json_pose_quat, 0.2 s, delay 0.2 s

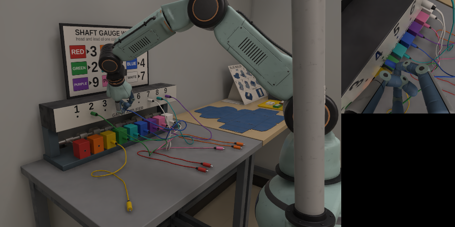R 619 75 1027, 33 -46 -82, -94 -13 -31, 13, tips 0 27 100, 6 -1 141, -9 3 143. Base. Camera -174 737 1295, 62 -74 -27, -77 -64 1
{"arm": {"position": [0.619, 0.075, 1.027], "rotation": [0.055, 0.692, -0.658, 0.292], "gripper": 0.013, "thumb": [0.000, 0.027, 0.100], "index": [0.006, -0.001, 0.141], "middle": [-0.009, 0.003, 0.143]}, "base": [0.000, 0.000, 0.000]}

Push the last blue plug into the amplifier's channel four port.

{"arm": {"position": [0.613, 0.074, 1.027], "rotation": [0.063, 0.683, -0.669, 0.287], "gripper": 0.000, "index": [-0.006, -0.001, 0.134], "middle": [0.003, -0.001, 0.136]}}
